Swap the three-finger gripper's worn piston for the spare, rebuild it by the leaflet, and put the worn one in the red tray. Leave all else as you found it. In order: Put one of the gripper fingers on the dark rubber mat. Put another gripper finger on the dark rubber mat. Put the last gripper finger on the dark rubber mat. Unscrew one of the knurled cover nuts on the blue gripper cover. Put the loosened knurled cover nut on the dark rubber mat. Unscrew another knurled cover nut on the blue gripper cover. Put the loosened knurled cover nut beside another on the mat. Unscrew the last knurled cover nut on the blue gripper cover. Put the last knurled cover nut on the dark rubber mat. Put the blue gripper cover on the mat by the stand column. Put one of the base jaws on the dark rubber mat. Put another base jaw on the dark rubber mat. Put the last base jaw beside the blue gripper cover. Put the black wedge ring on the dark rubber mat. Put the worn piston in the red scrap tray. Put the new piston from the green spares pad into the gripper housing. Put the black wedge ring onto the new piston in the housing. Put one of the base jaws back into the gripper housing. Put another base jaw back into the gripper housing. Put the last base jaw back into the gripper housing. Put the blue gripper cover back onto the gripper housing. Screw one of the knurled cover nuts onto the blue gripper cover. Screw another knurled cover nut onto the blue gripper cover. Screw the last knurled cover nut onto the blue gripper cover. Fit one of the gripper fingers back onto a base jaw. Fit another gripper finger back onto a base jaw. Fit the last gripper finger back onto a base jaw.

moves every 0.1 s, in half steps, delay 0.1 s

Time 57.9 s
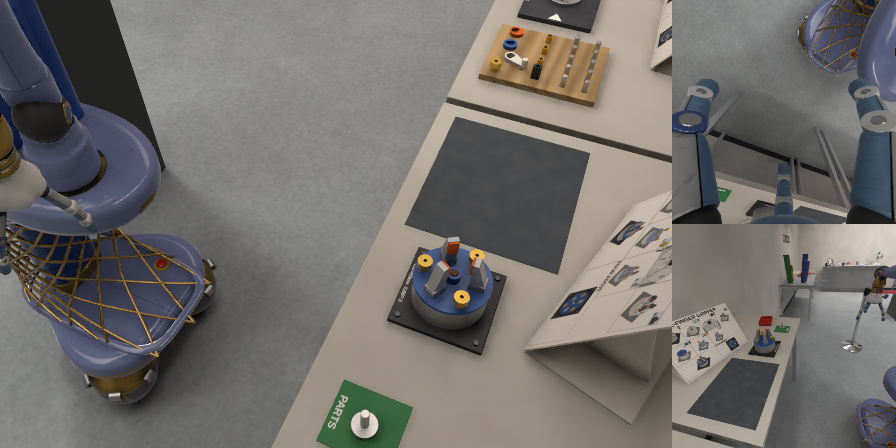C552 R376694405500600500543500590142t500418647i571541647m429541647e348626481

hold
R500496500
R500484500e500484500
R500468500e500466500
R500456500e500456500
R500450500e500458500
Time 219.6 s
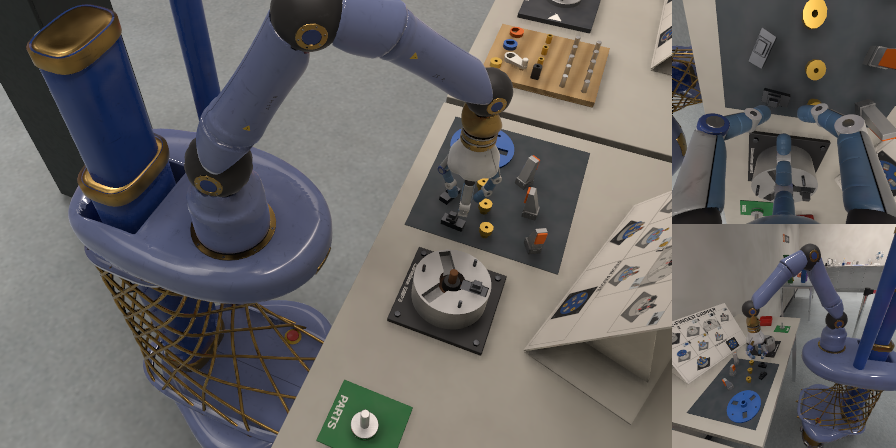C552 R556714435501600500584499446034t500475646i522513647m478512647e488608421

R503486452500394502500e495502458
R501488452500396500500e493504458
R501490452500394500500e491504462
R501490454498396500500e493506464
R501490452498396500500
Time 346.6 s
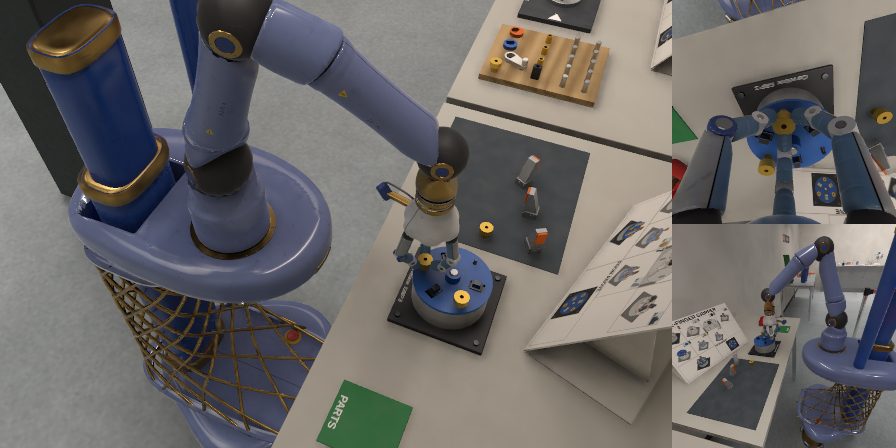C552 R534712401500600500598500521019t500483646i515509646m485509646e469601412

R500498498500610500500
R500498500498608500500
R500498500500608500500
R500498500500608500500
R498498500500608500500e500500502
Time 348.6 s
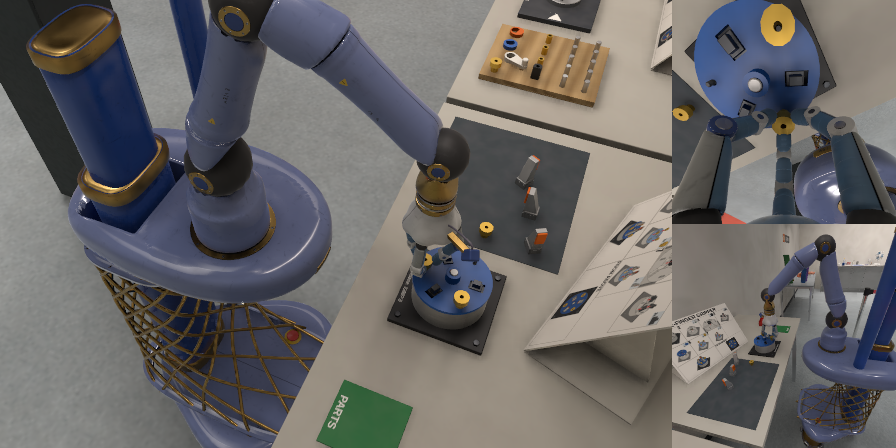C552 R534712401500600500400500493019t500482646i515509646m484509646e471601419

R498498500500482500500i501500500m499500500
R498500500500464500500t500499500i501501500m499501500
R500500502500430500500t500499500i502501500m499501500
R500500502500400500500t500498500i503501500m498502500
R500500500500386500500t500497500
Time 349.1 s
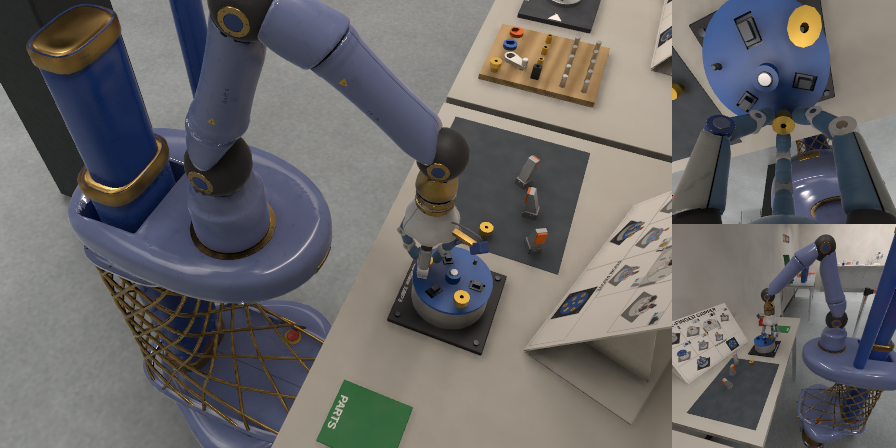C552 R534712401500600500412500453024t500480646i517510647m482510646e470601418

R500500498500384500500t500498500i502501500
R500500500500382500500i502501500
R500500500500382500500t500499500m499501500e496502486
R500500500500382500500i501501500
R500498500500384500500
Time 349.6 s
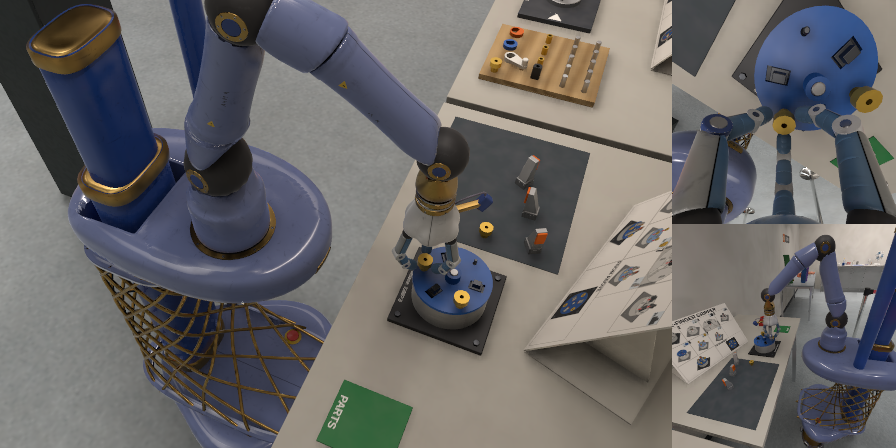C552 R534712401500600500503500400030t500477646i520511647m480511646e470601415

R500498500500384500500
R500500500500384500500m499500500
R500500500500382500500
R500500500500384502500
R500500500500382502500
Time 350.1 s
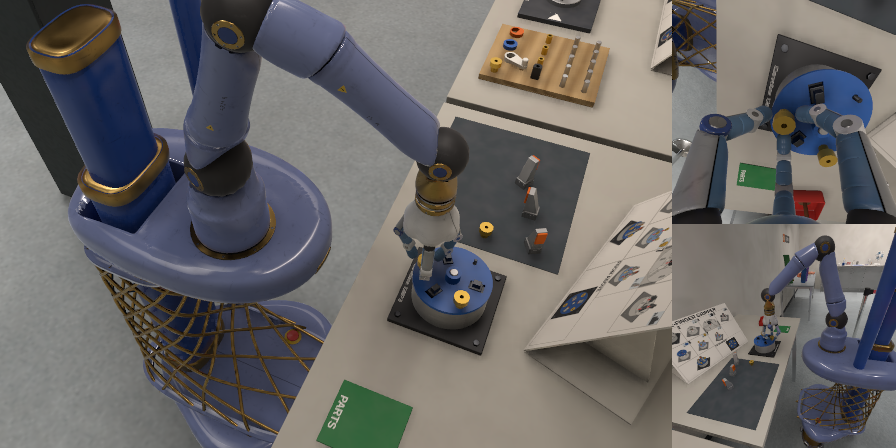C552 R534712401500600500586500448031t500476646i520512647m479512646e469601414

R500500500500382500500e494502480
R500498500500382500500
R500498500500382500500
R500500500500382500500
R500500500500384500500
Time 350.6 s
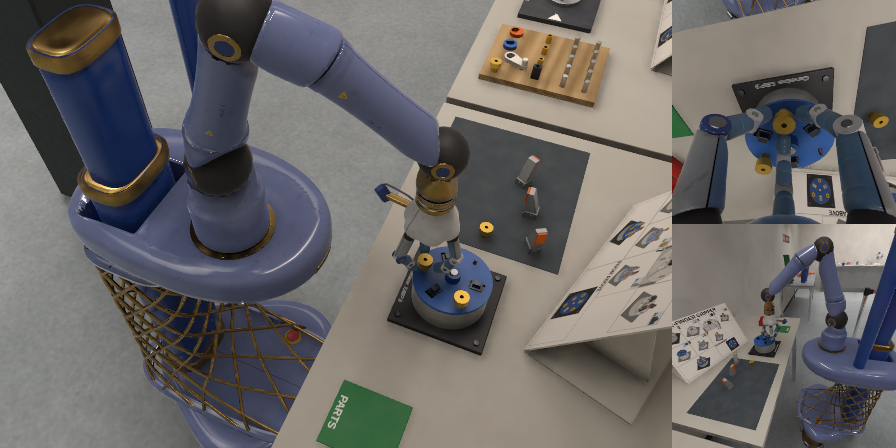C552 R534712401500600500577500563031t500476646i520512647m479512646e468602408

R500500500500382500500
R500500500500384500500
R500500502500382500500e493508468
R500500500500384500500
R500500500500384500500
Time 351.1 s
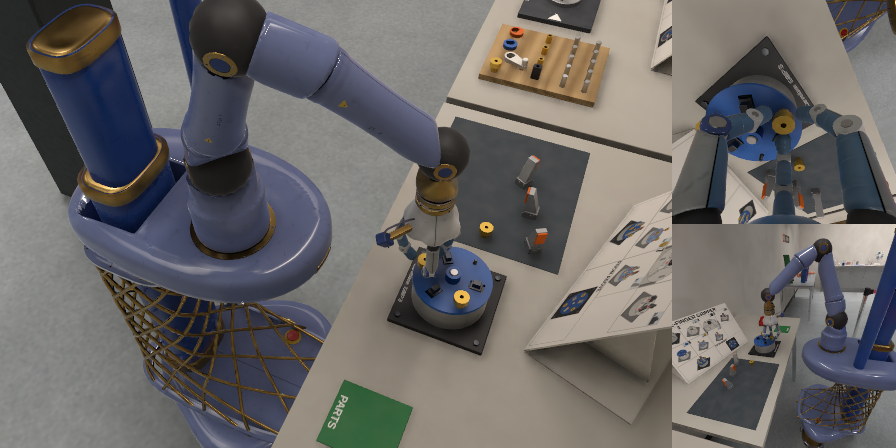C552 R534712401500600500488500599031t500476646i520512647m479512646e467603403

R500500502500390500500
R500500500500432500500
hold
hold
R500498500500500500500
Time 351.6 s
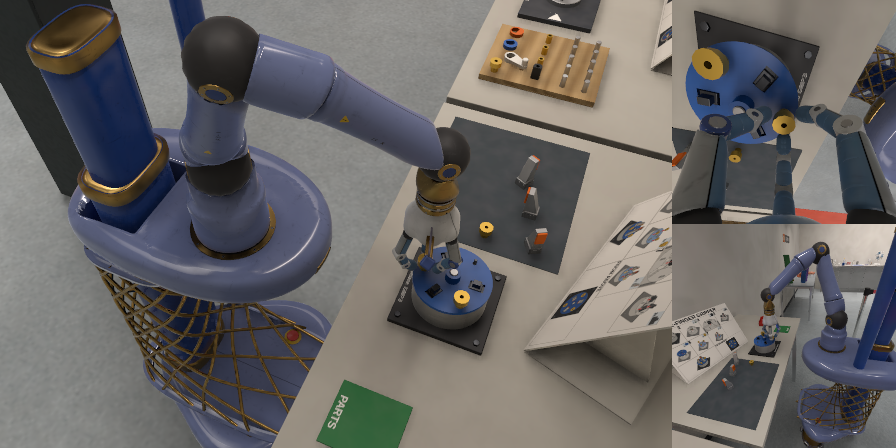C552 R534712401500600500424500564031t500476646i520512647m479512646e465606396

hold
R500500500
Rt500502500i498498500m502499500
R500500500500502500500t500505500i496497500m504498500
R500500500500504500500i496497500m504498500
R500500500500506500500t500505500i495498500m504498500
R500500500500508500500t500502500i499500500m504498500
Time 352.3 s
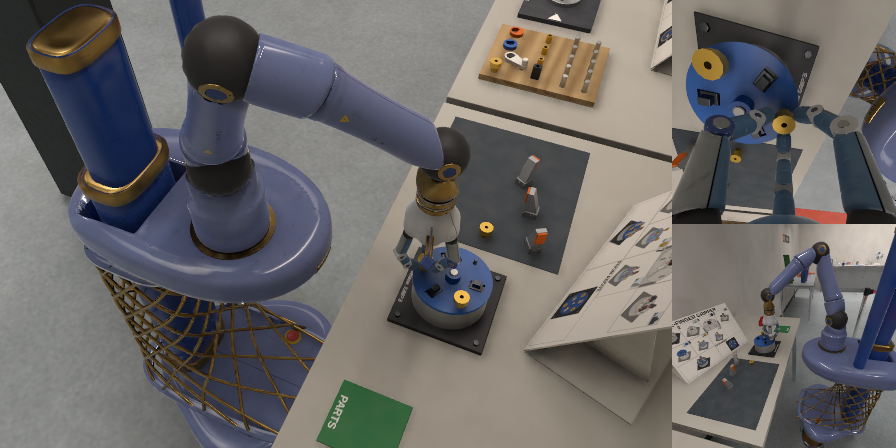C552 R534712401500600500424500565025t500480646i518510647m482510647e465606396

R500500500500518500500t500499500m504498500
R500500502500536500500t500503499i496498498m503499499
R500500500500570500500t500508497i489494495m507495496
R500500500500600500500t500512495i485492492m511492493
R500500500500612500500t500512494i485491492m512491492
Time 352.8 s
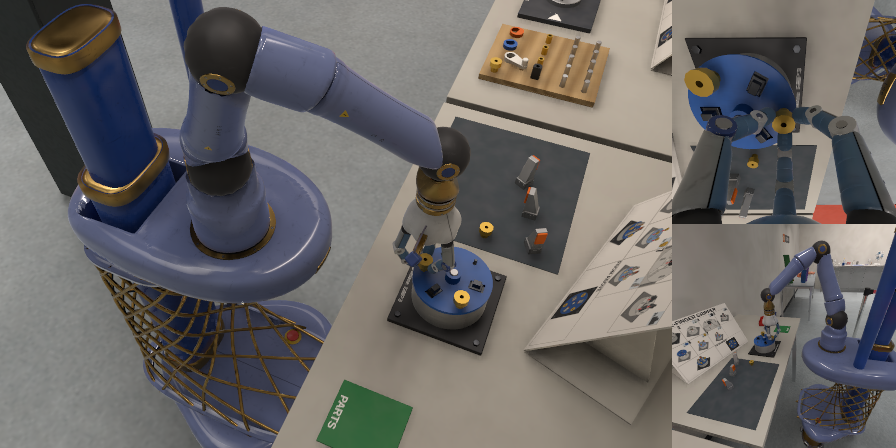C552 R534712401500600500449500586021t500481647i516509647m485510647e466604400

R500498500500616500500t500513494i485490492m513490492
R500498500500618500500t500514494i484490492
R498498500500618500500i484490491m513489492
R498498500500618500500
R498498500500616500500
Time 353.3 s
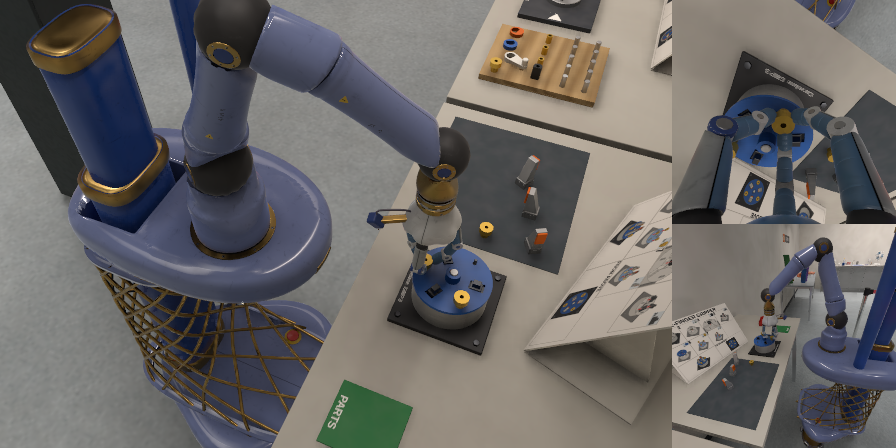C552 R534712401500600500563500578019t500482647i514509646m486509646e468602409

R498498500500616500500
R498498500500616500500i486489491
R498498500500616500500
R498500500500616500500
R498500500500618500500
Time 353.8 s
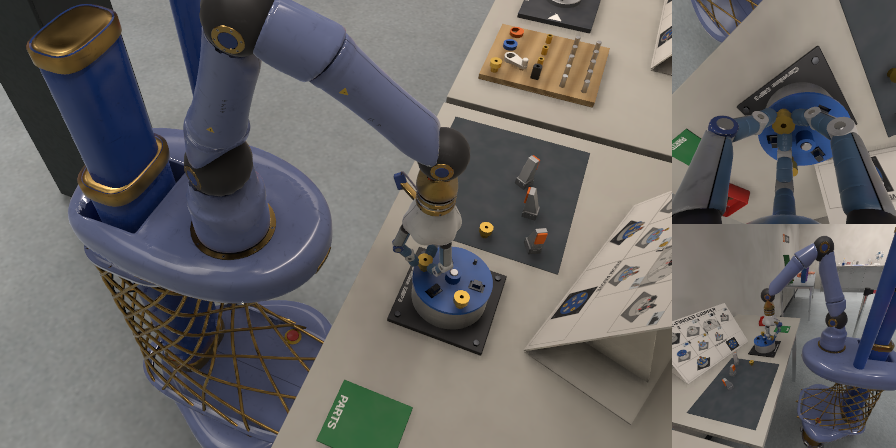C552 R534712401500600500599500490019t500482647i514509646m485509646e469601413

R498498500500618500500e500500504
R498498500500616500500
R498500500500616500500i486488491m513488491
R500500502500618500500
R500498502500616500500
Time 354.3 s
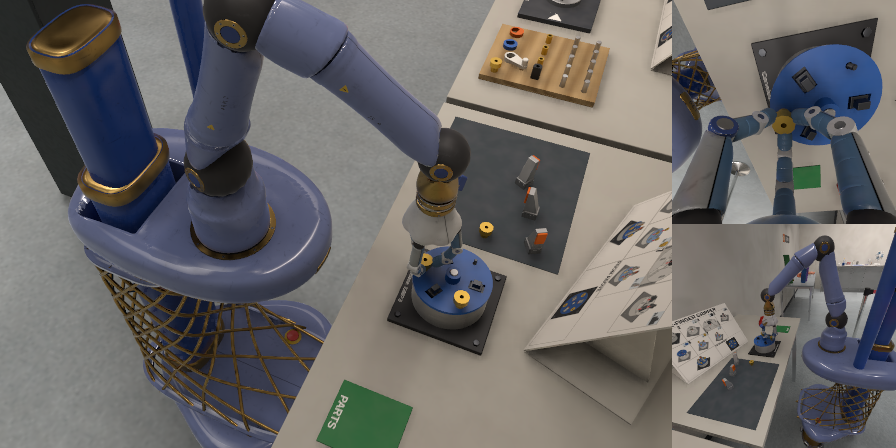C552 R534712401500600500524500403019t500482647i515509646m486509646e470601415

R500498502500616500500
R500500502500616500500m512487491
R500500500498618500500
R500498500498616500500
R500498500500616498500
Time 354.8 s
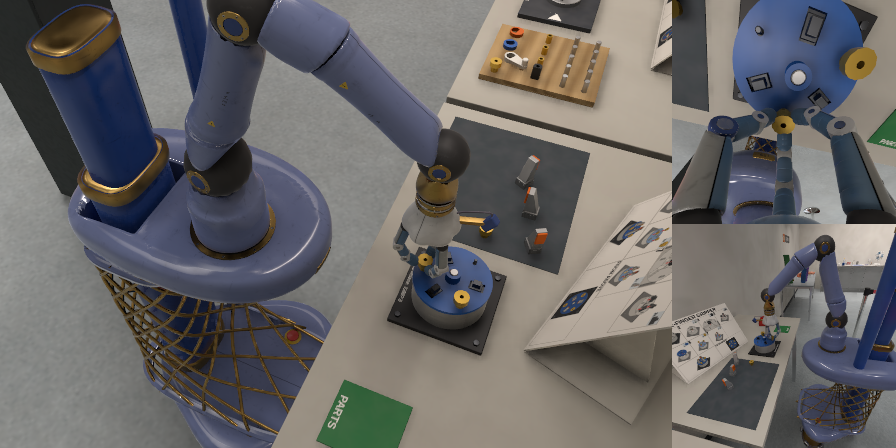C552 R534712401500600500424500435019t500482647i515509646m486509646e471601418

R500500500500608500500
R502500500500568500500
R502498500500524500500
hold
hold
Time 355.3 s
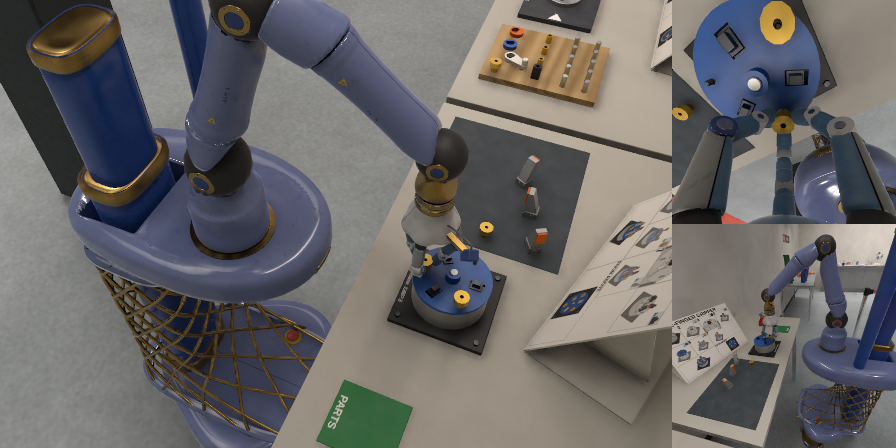C552 R534712401500600500400500494019t500482647i515509646m485509646e471601419

Rt500511495i490491494m509491494
R502500500500492500500t500504498i496497498m503497498
R500500500500480500500t500499500i501500500m499500500
R500498500500462500500t500498500i501500500m499500500
R500500500500430500500t500498500i502500500m499501500
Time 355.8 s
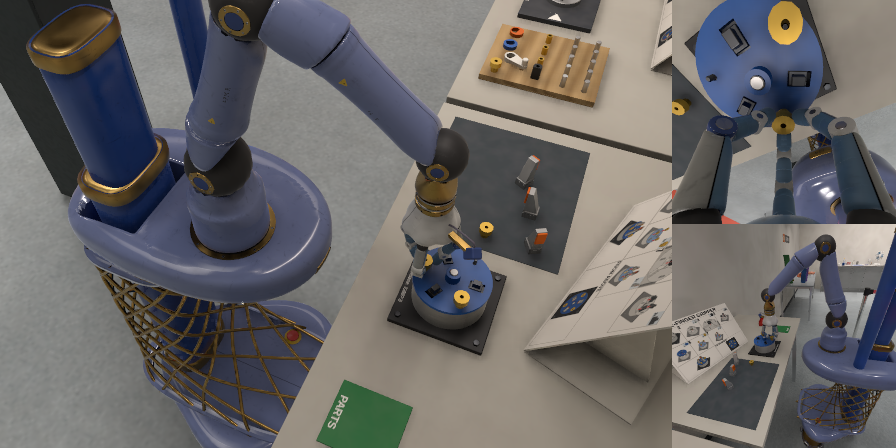C552 R534712401500600500401500483022t500481647i516510647m484509646e471601419

R500500500500400500500t500498500i502500500m498501500
R500500500500384500500t500496500i504501500m496503500
R500500500500380500500e496500484
R500500500500382500500
R500500498500382500500
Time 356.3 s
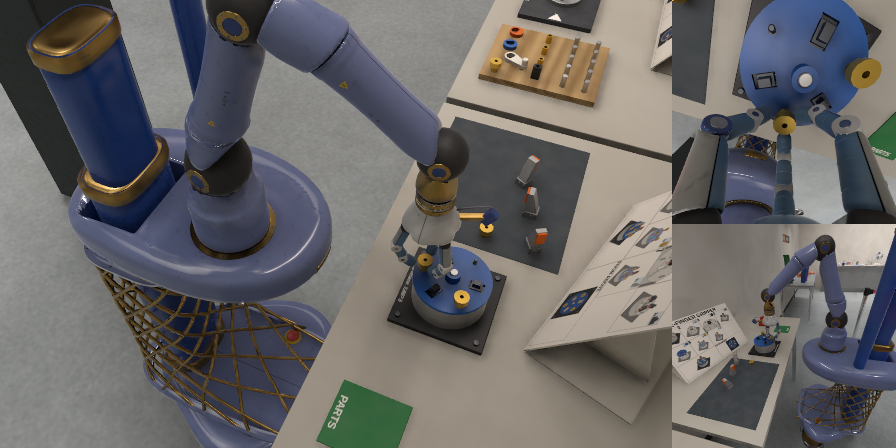C552 R534712401500600500459500409031t500476647i520511647m480512646e470601417

R500500500500382500500
R500498500500382500500
R500498500500384500500
R500500500500382500500
R500500500500382500500
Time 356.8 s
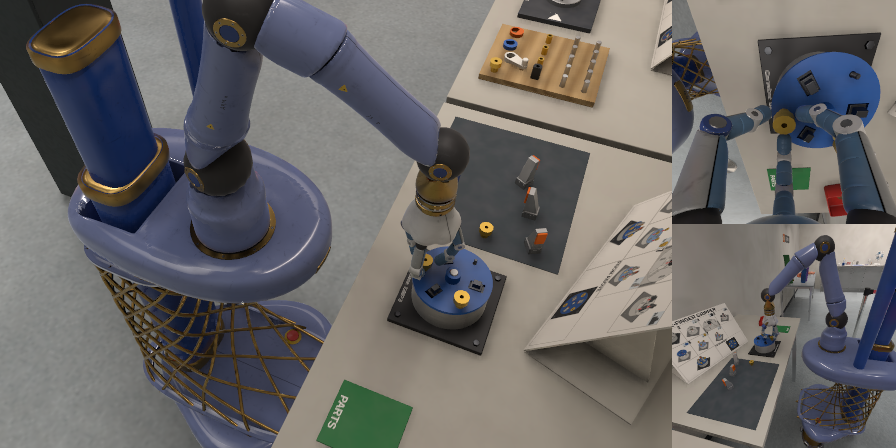C552 R534712401500600500564500423032t500475647i520512647m479512646e470601414

R500500500500382500500
R500500500500382502500
R500500500500384502500
R500500500500384500500e494504480
R500500500500382500500
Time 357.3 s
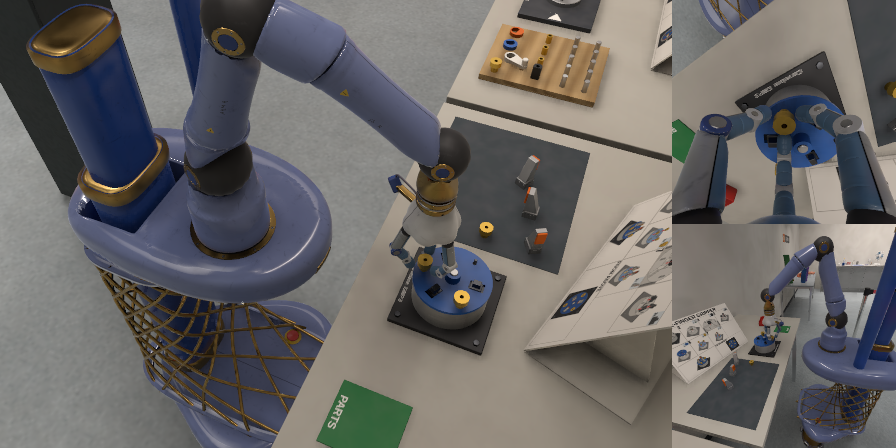C552 R534712401500600500594500534032t500475647i520512647m479512646e469602410

R500498500500382500500
R500500502500384500500
R500500500500384500500
R500500500500382500500
R500500500500384500500
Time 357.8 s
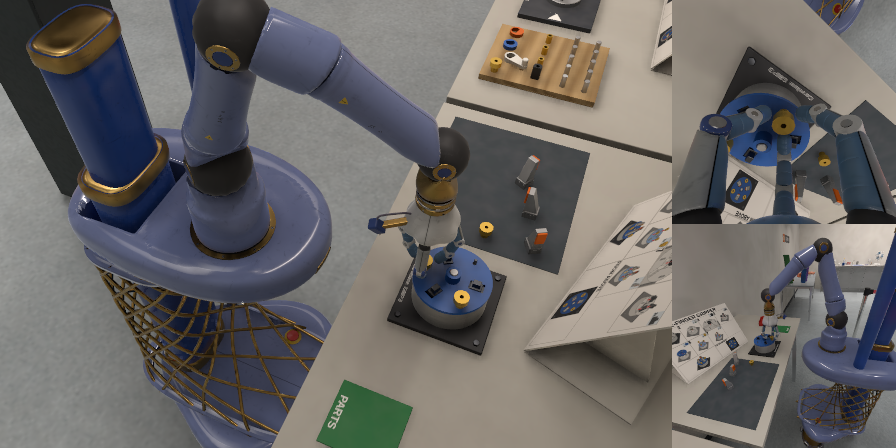C552 R534712401500600500510500600032t500475647i520512647m479512646e467603405

R500500500500384500500e491510466
R500498500500382500500
R500500500500390500500
R500500502500432500500
hold
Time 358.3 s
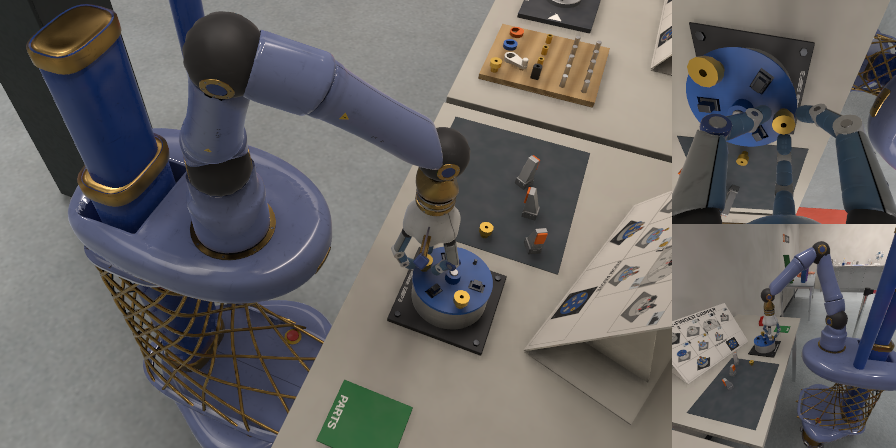C552 R534712401500600500426500568032t500475647i520512647m479512646e466605398

R500500500500496500500
hold
hold
R500500500500504500500t500504499i497498499m502499500
Rt500506499i495497499m504497500
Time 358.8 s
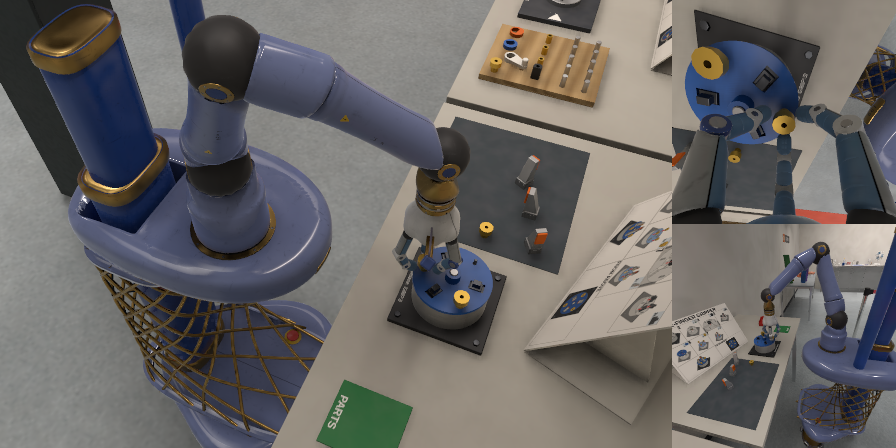C552 R534712401500600500424500565031t500476647i520512647m480512646e465606397

R500498500500504500500t500506500i495497500
R500498500500508500500t500505500i496498500m504497500
R500500500500520500500t500499500i501500500m504498500
R500500500500536500500t500499500m504498500
R500500500500568500500t500505498i494497498m504498498
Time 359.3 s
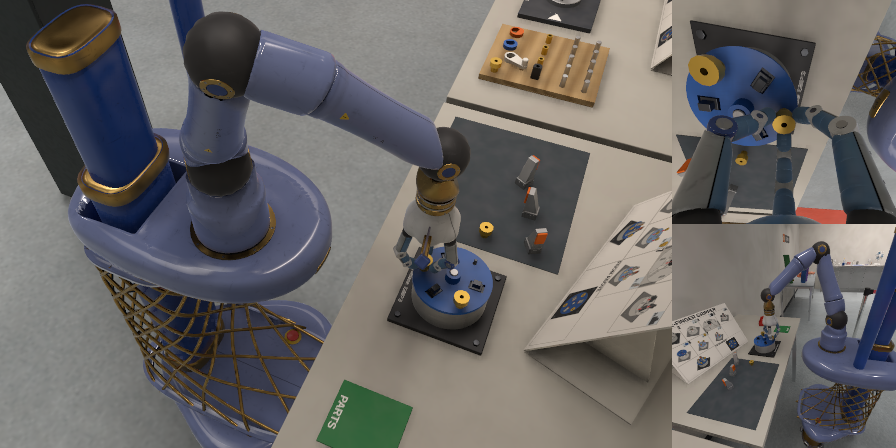C552 R534712401500600500432500573023t500480647i518510647m484510647e466605398

R500500500500600500500t500510497i488494495m509494495
R498500500500616500500t500514494i483491491m514491491
R498500500500616500500t500514494i483490491m515491491
R498498500500616500500
R498498500500618500500
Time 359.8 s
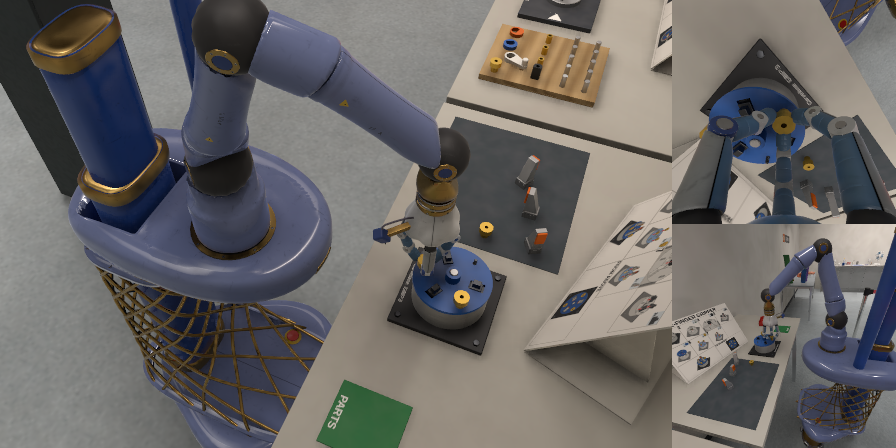C552 R534712401500600500522500598019t500482647i515509646m485508646e467603405

R498498500500618500500
R498498500500616500500
R498498502500616500500
R500498502500618500500
R500498502500616500500
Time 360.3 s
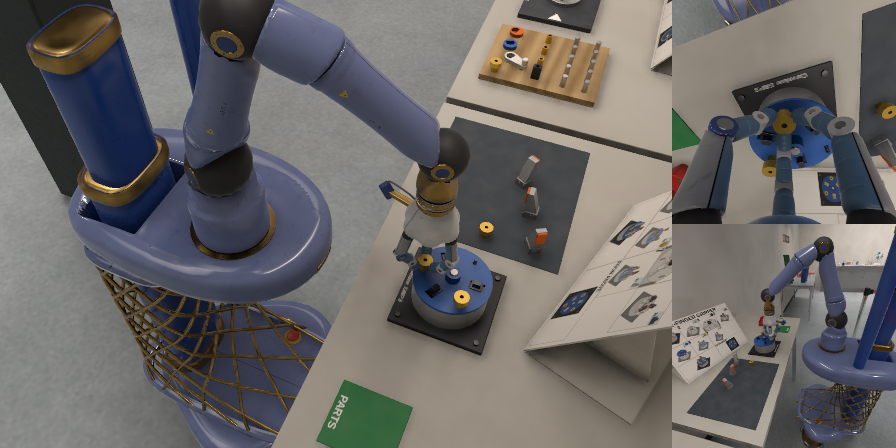C552 R534712401500600500597500523019t500482646i515509646m485508646e469602411

R500498502500616500500
R500498500500618500500t500513494m516493492e502498506
R500498500500618500500
R500498500500618500500
R500498500498616500500
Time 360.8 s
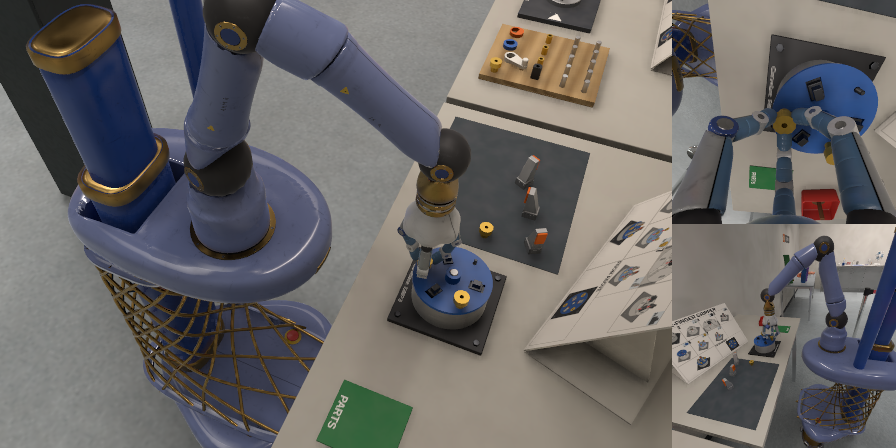C552 R534712401499600500555501416019t500482646i516509646m485509646e470601414

R500498500498616500500
R500498500500618498500
R500498500500618498500
R500498500500618500500
R500498500500618500500
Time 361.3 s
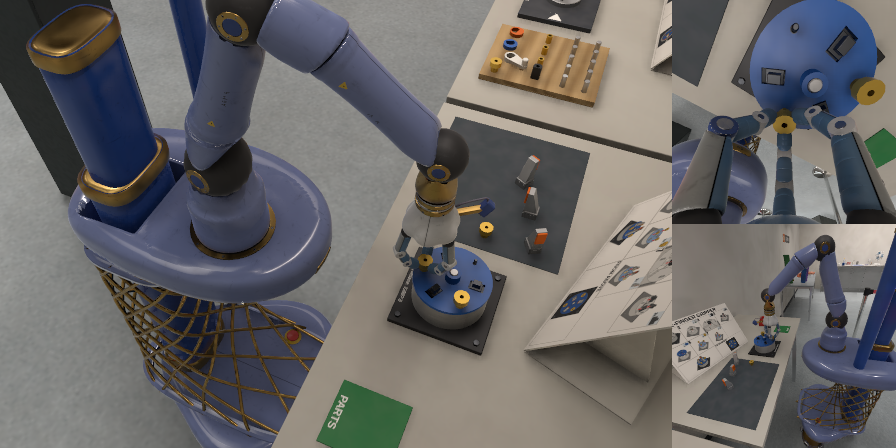C552 R534712401500600501459501409019t500482646i516509646m486509646e470601417

R500498500500618500500
R500498498500616500500
R500498498500608500500i483489490m515493492
R500498498500568500500
hold
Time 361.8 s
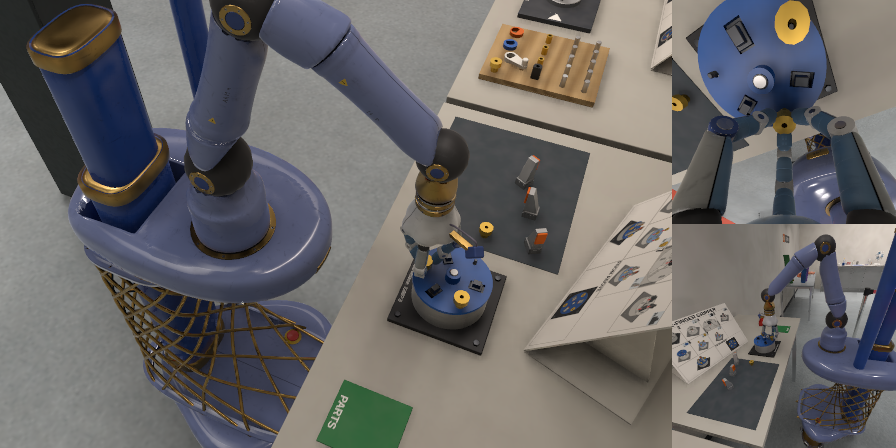C552 R534712401501600501400501492019t500482646i515509646m485509646e471601419

hold
hold
Rt500507497i491494496m508496496
R498498498500494500500t500501500i499500500m501500500
R498498498500480500500t500499500i501500500m499500500
R500498498500462502500t500499500i502501500m499501500
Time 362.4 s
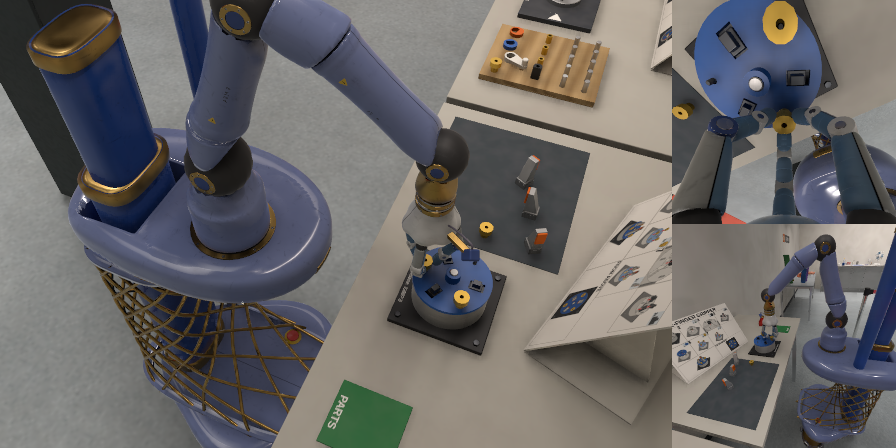C552 R534712401501600501400501490021t500481647i516510647m484509647e471601419

R500500500498428502500t500498499m499502499e498500488
R500500500500398500500t500498499i503501499m499502499
R498500500500386500500t500496500i504502500m497502500
R500500500500384500500
R500498500500382500500i502501500
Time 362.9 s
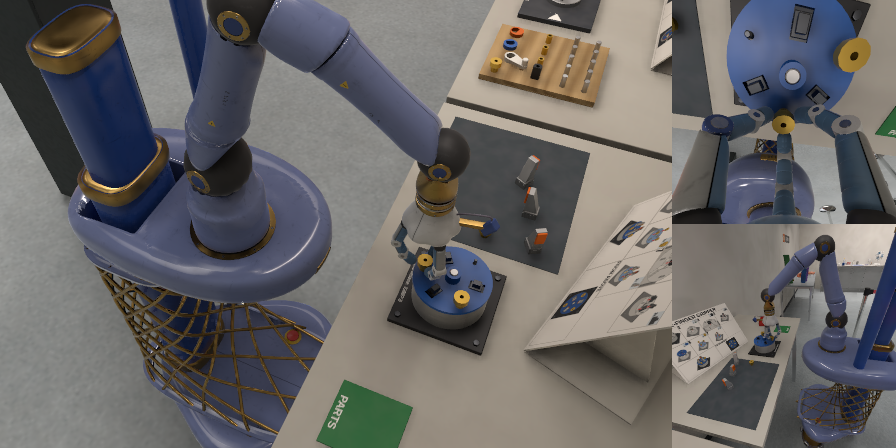C552 R534712401500600500440500420029t500477647i520511646m481511646e471601417

R500500500502382500500
R500500500500384500500
R500500500500384500500
R500498500500382500500
R500500500500382502500
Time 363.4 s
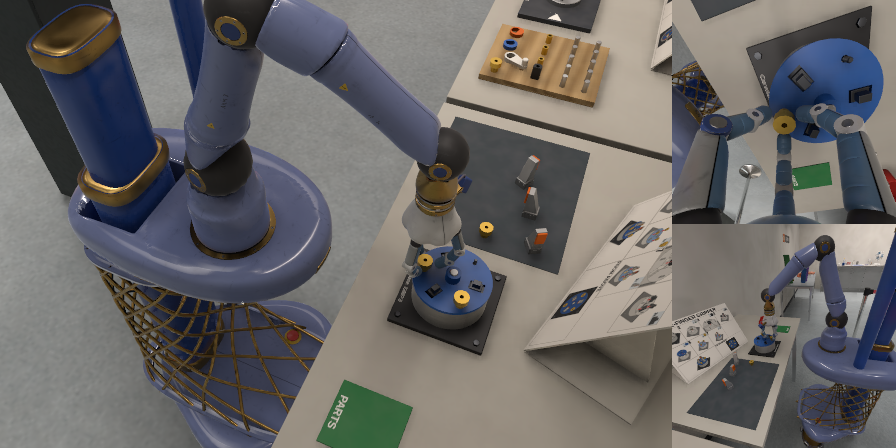C552 R534712401500600500555500417031t500476647i521512646m480512647e470601415

R500500500500382502500
R500500500500382500500
R500500500500382500500
R500500500500382500500e494504480
R500500500500384500500
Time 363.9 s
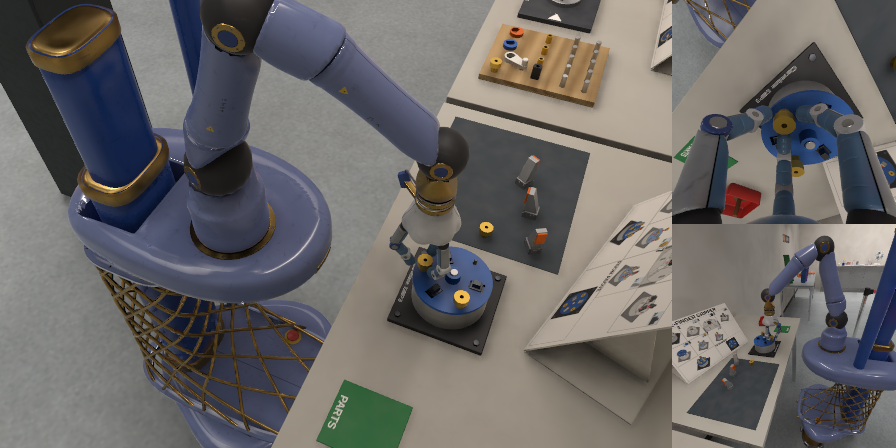C552 R534712401500600499600500502031t500476647i521512646m480512647e469601413

R500498500500382500500
R500498502500382502500
R500500500500384502500
R500500498500382500500
R500500500500382500500
